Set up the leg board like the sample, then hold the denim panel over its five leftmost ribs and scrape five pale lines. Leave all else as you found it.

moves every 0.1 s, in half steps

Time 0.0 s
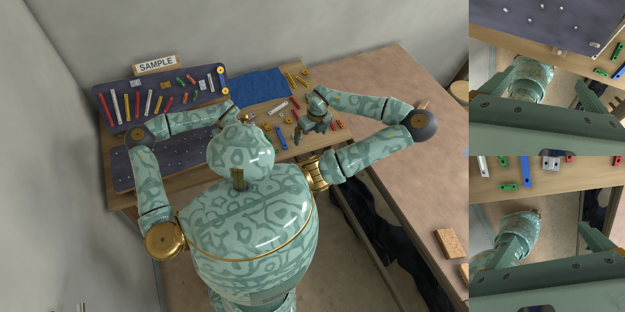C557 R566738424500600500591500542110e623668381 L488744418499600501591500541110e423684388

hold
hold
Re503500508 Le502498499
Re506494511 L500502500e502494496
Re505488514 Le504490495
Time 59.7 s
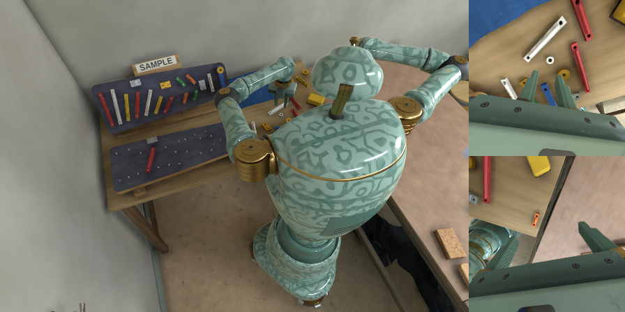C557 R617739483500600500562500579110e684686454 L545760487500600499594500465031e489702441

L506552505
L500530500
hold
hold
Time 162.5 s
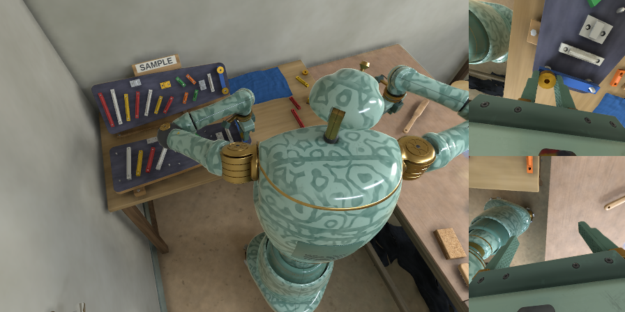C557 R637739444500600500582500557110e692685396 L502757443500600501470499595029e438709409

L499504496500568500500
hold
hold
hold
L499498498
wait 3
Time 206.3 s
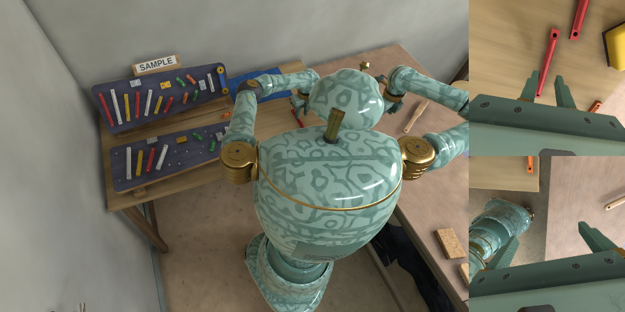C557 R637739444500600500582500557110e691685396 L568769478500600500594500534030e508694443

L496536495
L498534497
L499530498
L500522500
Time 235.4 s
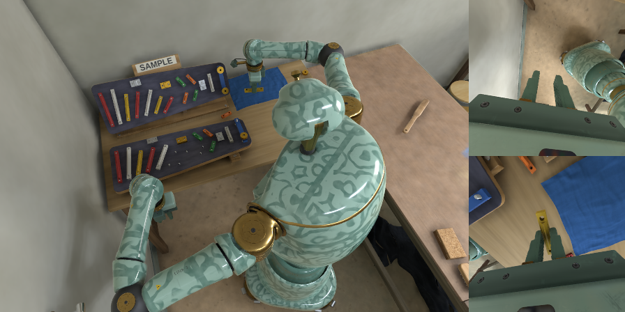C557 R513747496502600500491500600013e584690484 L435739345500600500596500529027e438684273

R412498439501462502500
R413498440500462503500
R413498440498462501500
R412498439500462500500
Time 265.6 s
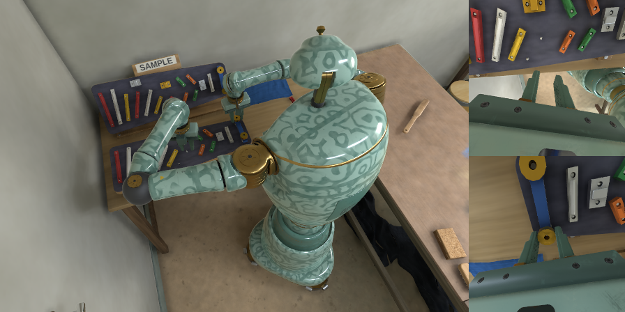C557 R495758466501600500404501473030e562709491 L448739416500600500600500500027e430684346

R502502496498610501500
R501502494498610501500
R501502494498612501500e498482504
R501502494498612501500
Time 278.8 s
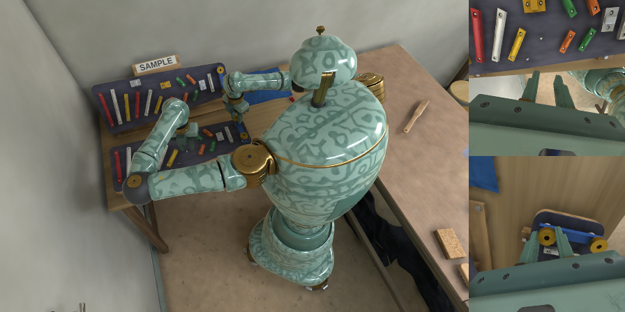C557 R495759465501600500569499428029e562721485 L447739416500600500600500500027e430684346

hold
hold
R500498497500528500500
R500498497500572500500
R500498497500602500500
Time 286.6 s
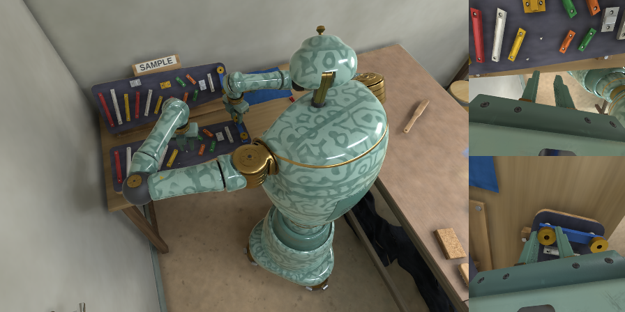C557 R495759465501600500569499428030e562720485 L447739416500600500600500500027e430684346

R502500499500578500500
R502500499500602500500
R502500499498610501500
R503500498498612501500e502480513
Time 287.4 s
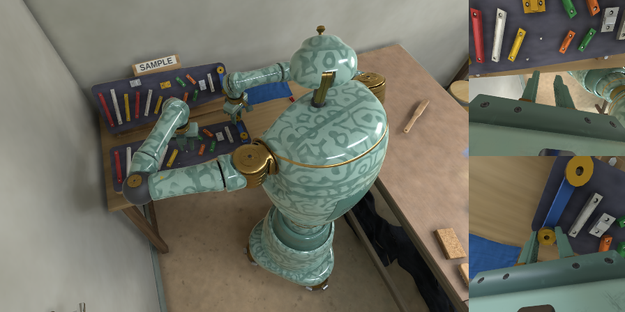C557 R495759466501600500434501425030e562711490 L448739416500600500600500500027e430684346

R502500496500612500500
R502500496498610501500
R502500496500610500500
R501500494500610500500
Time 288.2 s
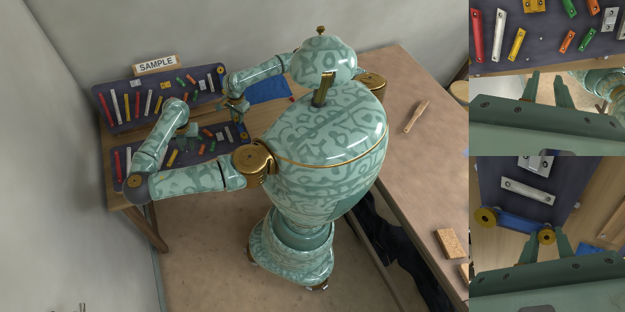C557 R495759466501600500430501571030e562700494 L448739416500600500600500500027e430684346

R501502494500610500500
R501502494500610500500
R501502494500610500500e496478501
R499502496500610500500
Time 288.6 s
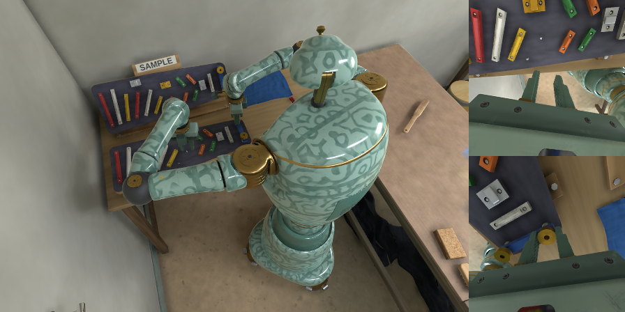C557 R495759466501600500504500600030e561694494 L448739416500600500600500500027e430684346

R499502496500612500500
R500502497500612500500
R500502497500610500500
R502502496500610500500
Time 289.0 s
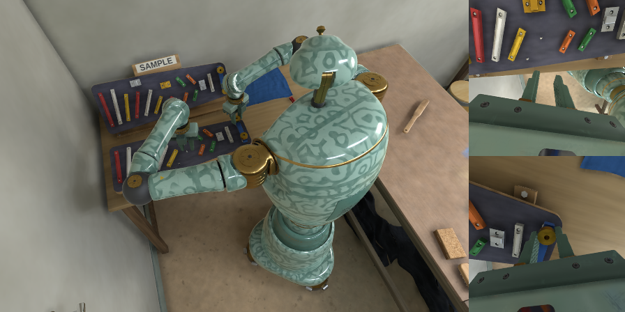C557 R495759465501600500576499565030e560688494 L448739416500600500600500500027e430684346

R502502496500610500500e495476496
R502502496500578500500
R502502496500534500500
hold
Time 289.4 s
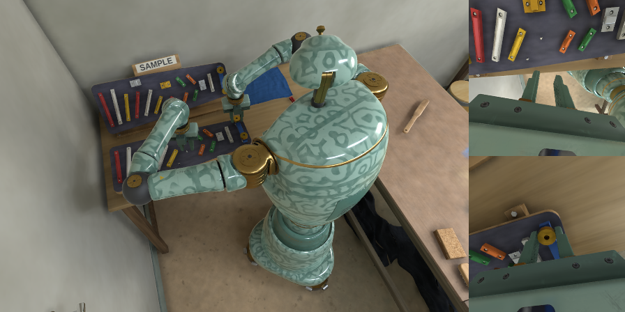C557 R495759465501600500599499515030e559684494 L447739416500600500600500500027e430684346

hold
R502498499500500500500
hold
hold
hold
R502498499500500500500
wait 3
R502498499500500500510
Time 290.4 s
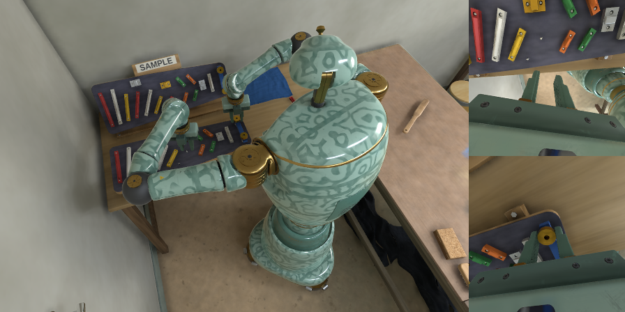C557 R495759465501600500599499514030e559684494 L447739416500600500600500500027e430684346

R502498499500500500509
hold
hold
R500500500500496500500
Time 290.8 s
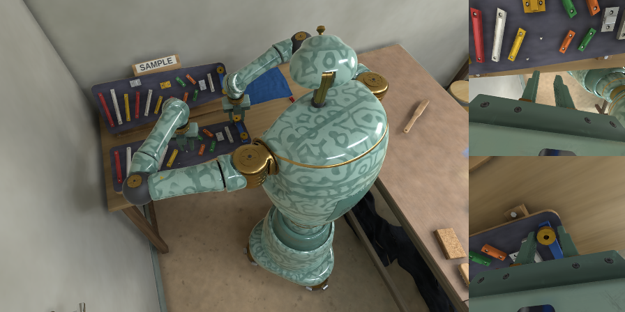C557 R495759465501600500599499514039e559684494 L448739416500600500600500500027e430684346

R500500500500460500500
R500502497500418500500
R500502497500394500500
R502500499500390500500
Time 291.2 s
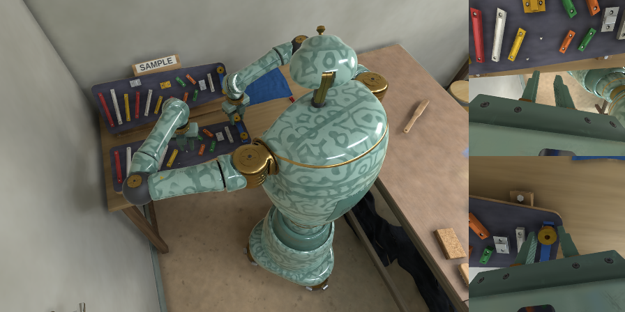C557 R495760465501600500573500568039e560688494 L448739416500600500600500500027e430684346

R502498499500390500500
R500498500501390502500
R500500500501390502500
R502500499500390500500
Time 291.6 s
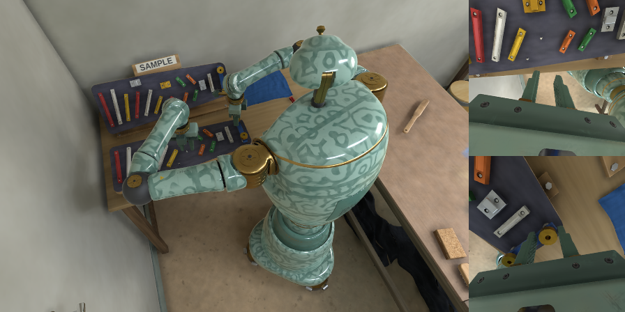C557 R495760465500600500501500600039e561694494 L448739416500600500600500500027e430684346

R500500500502390499500
R500500500500390500500
R502500499500388500500
R503498500501390502500e505532496
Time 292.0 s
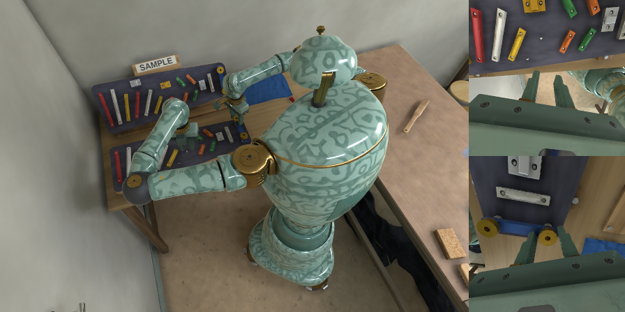C557 R495760465501600500427501569039e562700494 L448739416500600500600500500027e430684346

R500498500501390502500
R500500500500390500500
R500500500500390500500
R502500499500390500500
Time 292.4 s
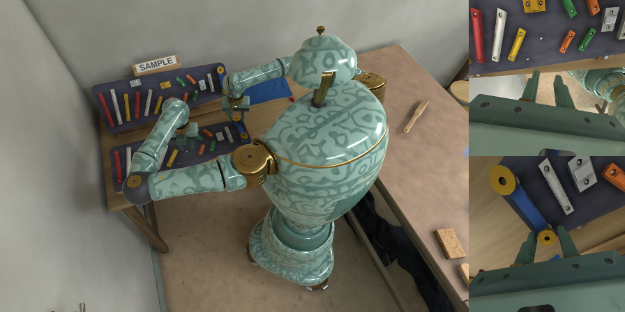C557 R495760465501600499400501494039e562706492 L447739416500600500600500500027e430684346

R502500499501390502500
R499498498501390502500
R500498500500390500500e500530487
R500500500500390500500
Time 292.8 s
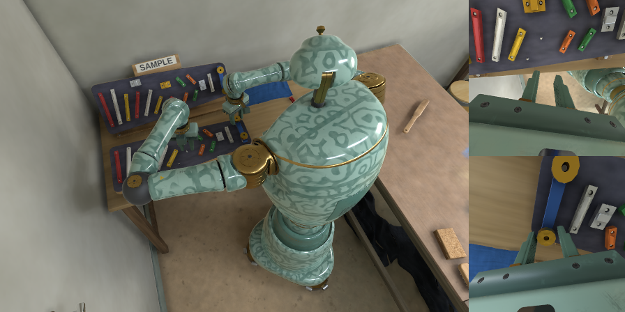C557 R495760465501600499436500423039e563711490 L447739416500600500600500500027e430684346

R502500499501390502500
R502500499501390502500
R500500500502388499500
R500498500502390499500
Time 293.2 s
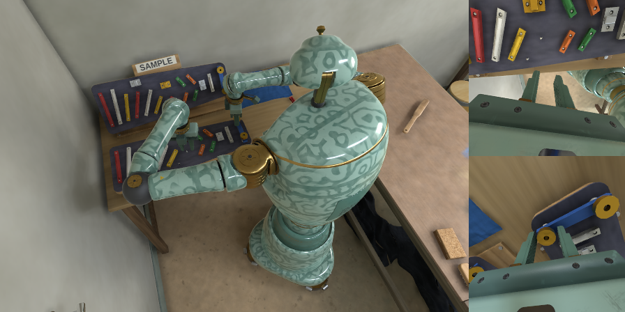C557 R495760465501600500513500401039e563716488 L448739416500600500600500500027e430684346

R502498499500390500500e500528483
R500498500500392500500
R500500500500426500500
R502500499500470500500
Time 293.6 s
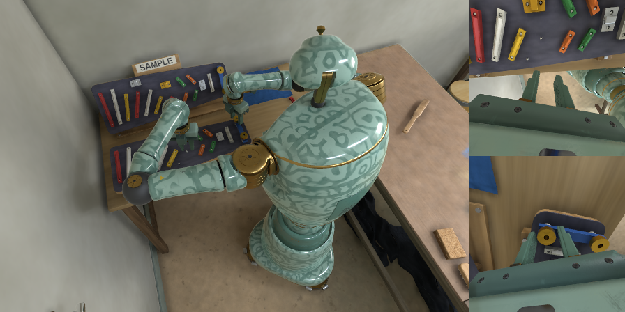C557 R495760465501600500569499428039e562721485 L448739416500600500600500500027e430684346

R502500499
R502500499500500500461
hold
hold
hold
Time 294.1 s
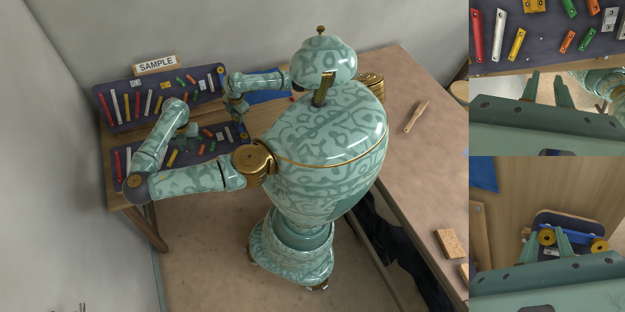C557 R495760465501600500570499428030e562721485 L447739416500600500600500500027e430684346

R500498497500504500500
R500500497498538501500
R500500497498580501500
R500500497498604501500
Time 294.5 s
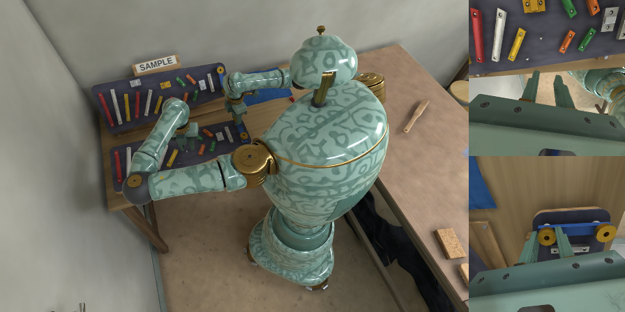C557 R495760465501600500537500407030e562719486 L448739416500600500600500500027e430684346

R500500497498610501500e502482513
R500500497498612501500
R500500497498610501500
R500500497500610500500
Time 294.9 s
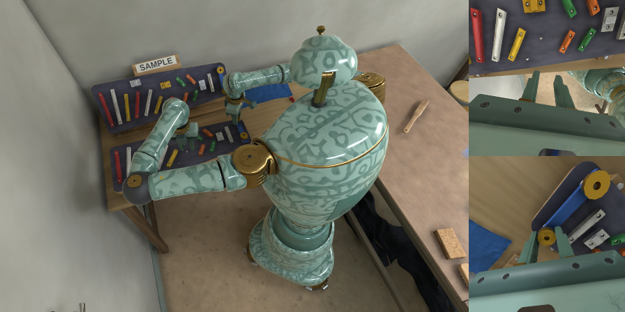C557 R495760465501600500458501409030e563713489 L448739416500600500600500500027e430684346

R500500497500610500500e502480509
R500500497500610500500
R500500497500610500500
R500500497500612500500
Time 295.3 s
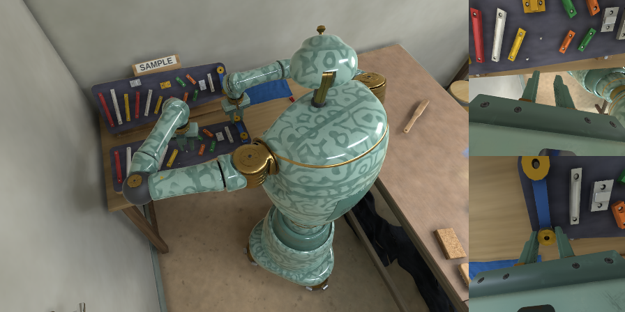C557 R495760465501600500405501469030e562708491 L448739416500600500600500500027e430684346

R500500497500612500500
R502500496500610500500e500482507
R502500496500610500500
R502500496500610500500
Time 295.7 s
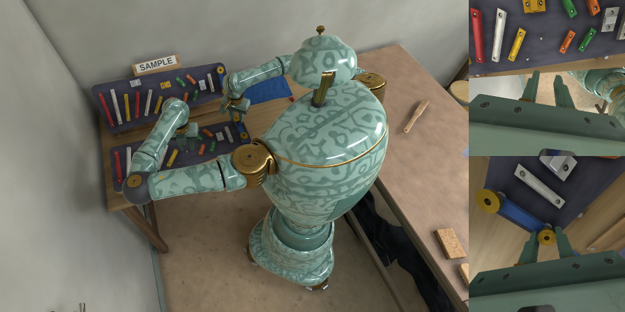C557 R495760465501600500413501549030e562703493 L447739416500600500600500500027e430684346

R502500496500610500500
R502500496500610500500
R502500496500610500500
R502500496500610500500
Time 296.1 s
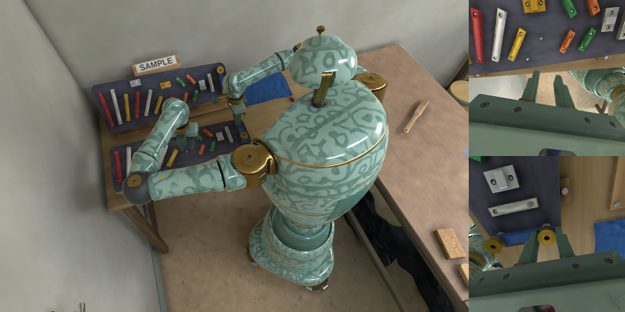C557 R495760466501600500476500597030e561697494 L447739416500600500600500500027e430684346

R502500496500610500500e496480501
R502500496500610500500
R502500496500610500500
R502500496500610500500
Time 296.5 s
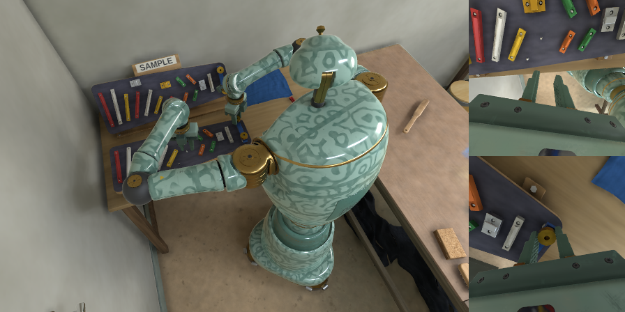C557 R495760466501600500554500584030e561692494 L448739416500600500600500500027e430684346

R502500496500610500500
R502500496500610500500
R502500496499608498500
R502500496499574498500
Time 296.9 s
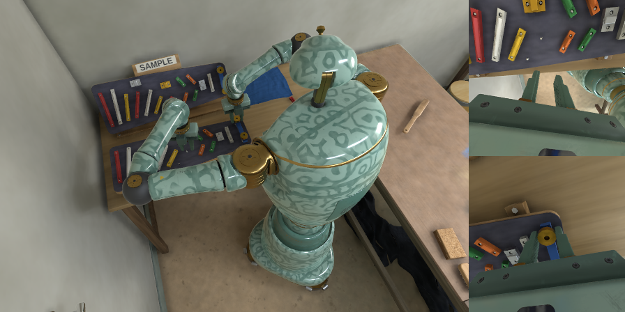C557 R495760466501600500598499521030e559685494 L448739416500600500600500500027e430684346

R502500496500530500500
hold
hold
R502498499500500500500
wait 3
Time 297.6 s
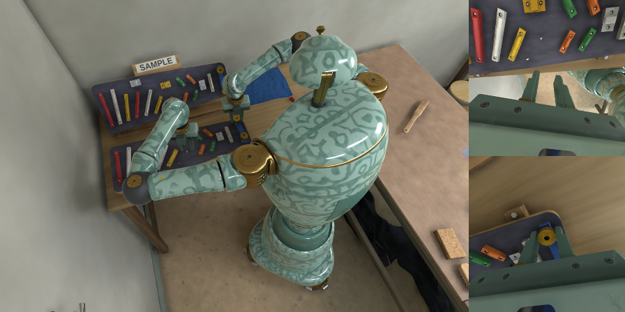C557 R495760466501600500599499514030e559684494 L447739416500600500600500500027e430684346

R502498499500498500510
R502498499500500500508
R502498499500500500500
R502500499500470500500
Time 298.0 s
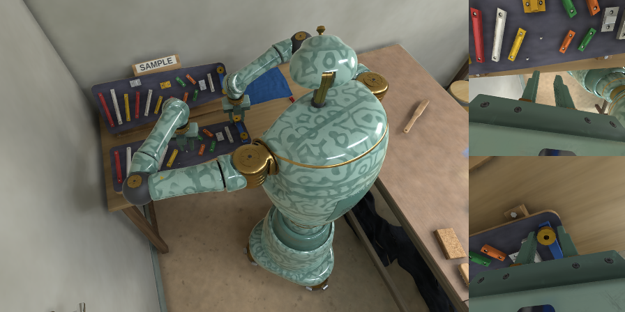C557 R495760465501600500599499514038e559684494 L448739416500600500600500500027e430684346

R500502497500426500500
R500500497500398500500
R500500497500390500500
R500500500500390500500
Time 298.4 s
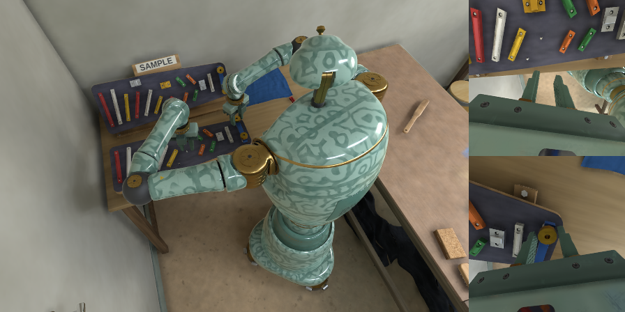C557 R495760465501600500561500579038e560689494 L448739416500600500600500500027e430684346

R500500500500390500500
R500498500500390500500
R500498500500390500500
R500500500501390502500
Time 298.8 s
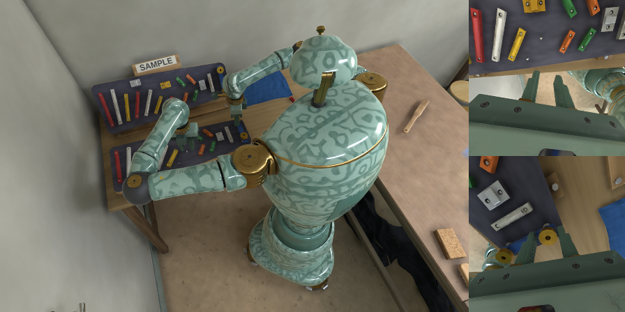C557 R495760465501600500485501599038e561695494 L448739416500600500600500500027e430684346

R502500499501390502500
R502498499502388499500
R500500500502388499500
R500500500500390500500e504534495
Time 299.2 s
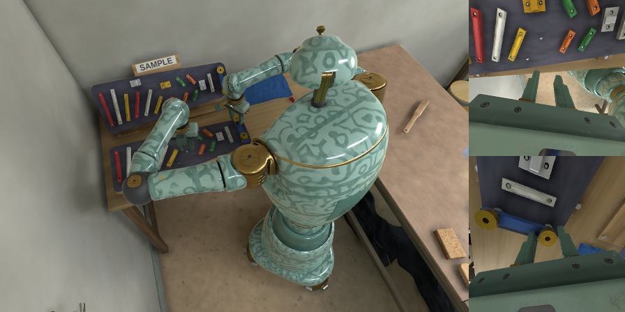C557 R495760465501600500417501556038e561700493 L447739416500600500600500500027e430684346

R502500499500390500500
R502500499501390502500
R500498500501390502500
R500498500500390500500
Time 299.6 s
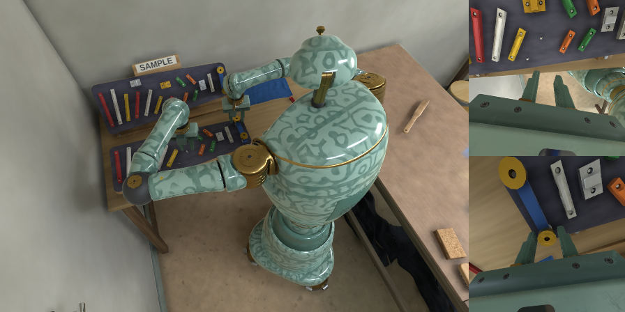C557 R495760465501600500403501478038e562706492 L448739416500600500600500500027e430684346

R500500500500390500500
R502500499500390500500
R502498499501390502500e502528489
R502500499501390502500
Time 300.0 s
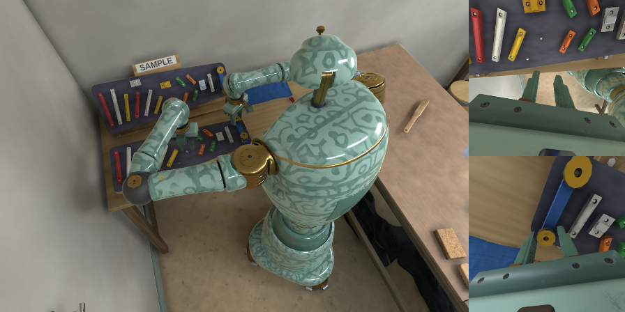C557 R495760465501600500450500414038e563712490 L448739416500600500600500500027e430684346

R500500500500390500500
R500500500502390499500
R500500500500390500500e499526486
R500498500500390500500
